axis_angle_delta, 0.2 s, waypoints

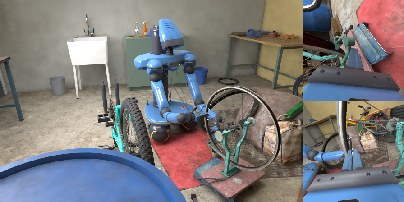R 657 -161 495, 14 99 -10, 99 -15 -8, 5. L 701 -98 240, 42 -73 -54, -27 47 -84, 0. Base. Camera 1730 -1416 1270, -76 53 -38, 58 81 -2

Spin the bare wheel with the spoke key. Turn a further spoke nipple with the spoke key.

right position: -0.2 0.1 -0.6; rotation: 0.98 -0.16 -0.10 10.3; gripper: 0.0
left position: 0.0 -0.1 0.1; rotation: -0.84 -0.44 0.33 0.3
base: 0.0 0.0 0.0
